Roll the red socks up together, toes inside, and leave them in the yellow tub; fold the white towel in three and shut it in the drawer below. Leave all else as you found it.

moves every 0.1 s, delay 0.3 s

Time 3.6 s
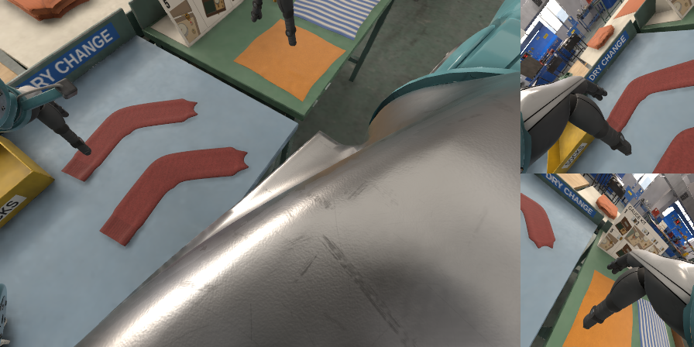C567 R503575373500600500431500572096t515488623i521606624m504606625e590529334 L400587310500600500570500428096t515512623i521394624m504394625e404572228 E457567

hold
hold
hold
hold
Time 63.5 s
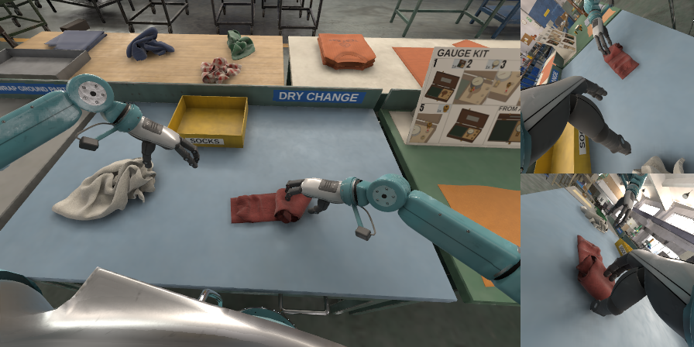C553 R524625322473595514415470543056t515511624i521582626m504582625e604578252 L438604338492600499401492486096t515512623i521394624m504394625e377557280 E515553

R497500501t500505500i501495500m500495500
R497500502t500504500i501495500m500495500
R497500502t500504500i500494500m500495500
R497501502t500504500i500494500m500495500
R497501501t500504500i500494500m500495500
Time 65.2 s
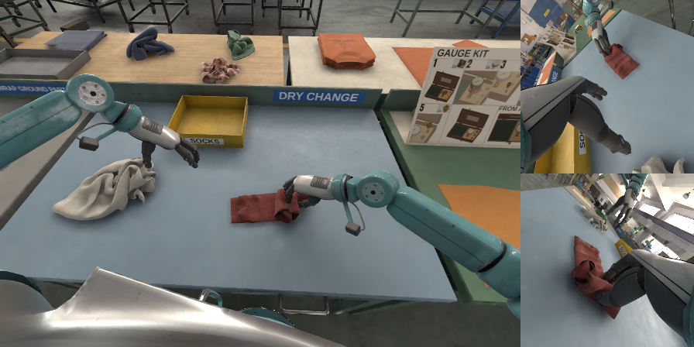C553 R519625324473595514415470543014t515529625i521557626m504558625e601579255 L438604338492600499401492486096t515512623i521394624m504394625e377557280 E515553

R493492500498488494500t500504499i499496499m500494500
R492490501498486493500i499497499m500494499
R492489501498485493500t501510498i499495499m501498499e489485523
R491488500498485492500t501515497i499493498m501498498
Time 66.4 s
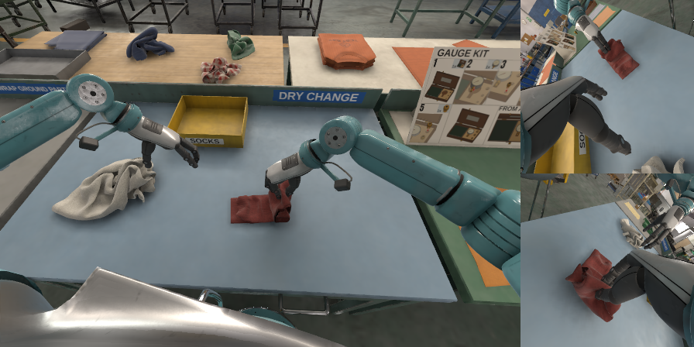C553 R509615323504600501400504499004t516532626i522551626m505552625e585565277 L438604338492600499401492486096t515512623i521394624m504394625e377557280 E515553

R475507498501499483500
R475511497501500483500
R477512497501500485500
R483511498501500489500
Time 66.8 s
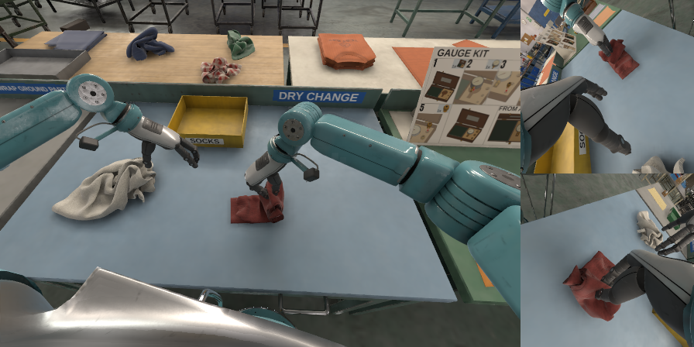C553 R500615323527596502404527492004t516532626i522550626m505552625e571559285 L438604338492600499401492486096t515512623i521394624m504394625e377557280 E515553

R489508499501500492500
hold
hold
hold
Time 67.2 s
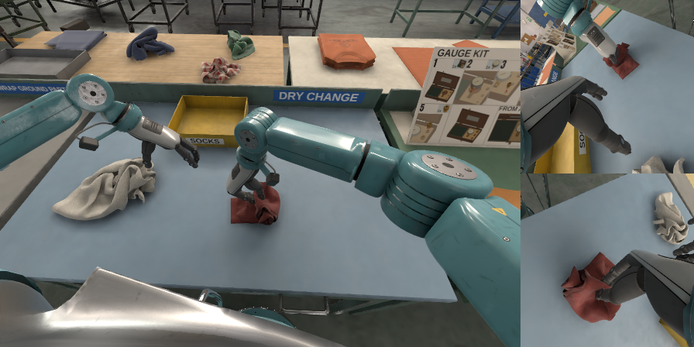C553 R493619322545589503411545493004t515532626i522550626m505552625e553556287 L438604338492600499401492486096t515512623i521394624m504394625e378557280 E515553

hold
hold
hold
hold
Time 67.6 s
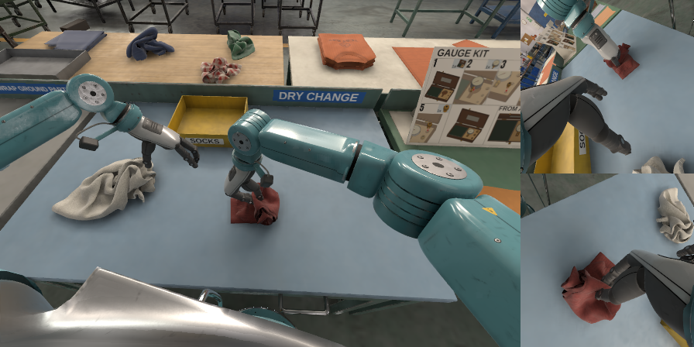C553 R492619322547588504412547493004t515532626i522550626m505552625e550556287 L438604338492600499401492486096t515512623i521394624m504394625e377557280 E515553

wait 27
R499500500t501513496i499495498m500500499
Rt500498498i500514502m499514501
Rt500483499i500526501m499527501
Rt500479499i500531500m500522500
Rt500481499i499523497m500516499
Rt500491500m500509500
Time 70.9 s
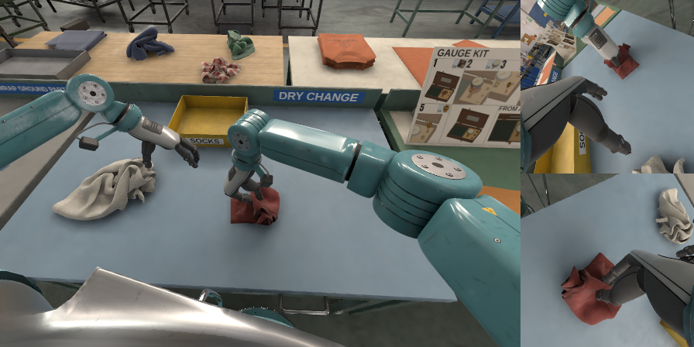C553 R492619321547588504412547493011t515531625i522555627m504560626e550556287 L438604338492600499401492486096t515512623i521394624m504394625e377557280 E515553

Rt500497500m500506500
Ri500501500
hold
hold
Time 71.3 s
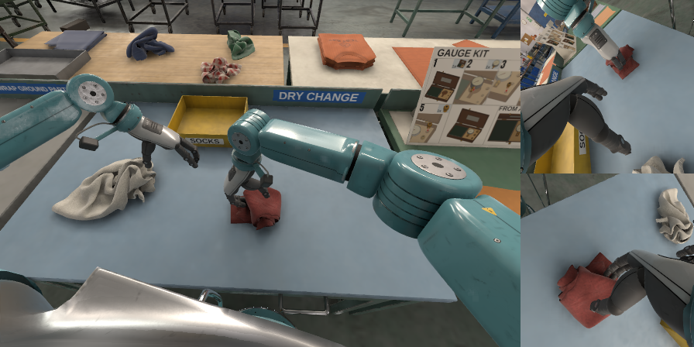C553 R492619321547588504412547493057t515510624i521583625m504582626e550556287 L438604338492600499401492486096t515512623i521394624m504394625e377557280 E515553

R499500500
R497499500500500502500
R496498500500500505500
R495496500500500509500
R496492499499500514500e520503500
R498489500499500517500
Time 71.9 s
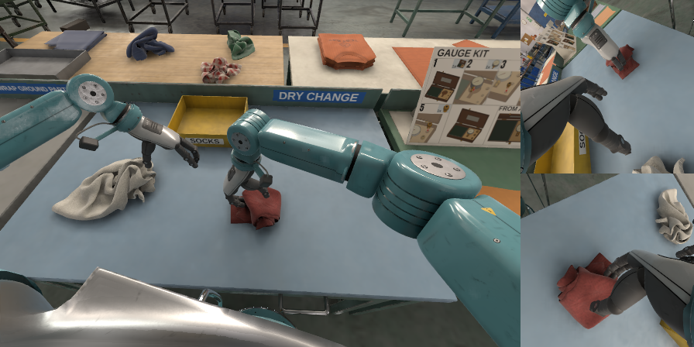C553 R491619321546589504411546493058t515510624i521583625m504583625e550556287 L438604338492600499401492486096t515512623i521394624m504394625e377557280 E515553

R502487501499500518500
R506485500498500519500e533506495
R512487500498500519500
R518491501499500519500
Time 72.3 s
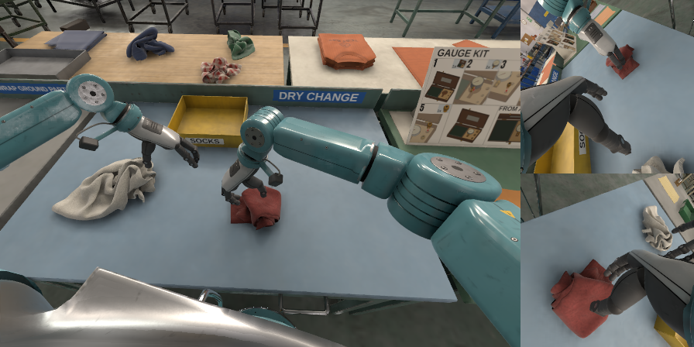C553 R489616321529596503405529493058t515510624i521583625m504583625e558557287 L438604338492600499401492486096t515512623i521394624m504394625e377557280 E515553

R522496501499500518500
R523498502499500517500
R520499502499500514500
R514500501499500510500
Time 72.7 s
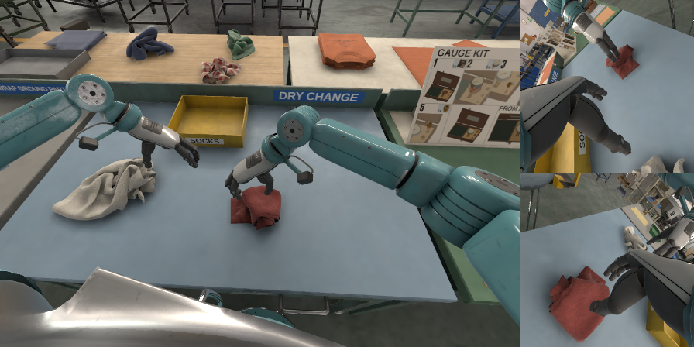C553 R492611321502600501400502492058t515510624i521583625m504583625e572562283 L438604338492600499401492486096t515512623i521394624m504394625e377557280 E515553

R508500500499500505500
hold
R500500500500500500500
hold
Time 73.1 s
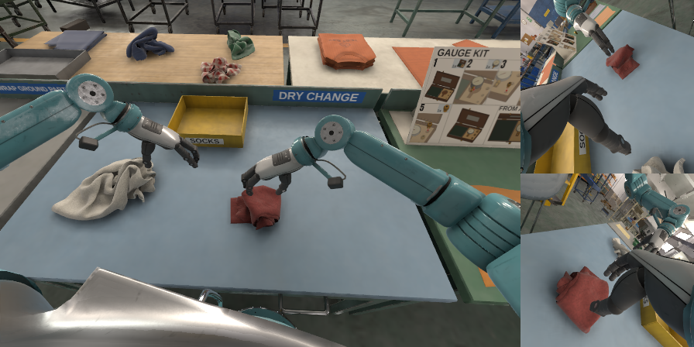C553 R500610322481598499402481492058t515510624i521583625m504583625e582568277 L438604338492600499401492486096t515512623i521394624m504394625e377557280 E515553

hold
hold
hold
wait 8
R503505500500502502500
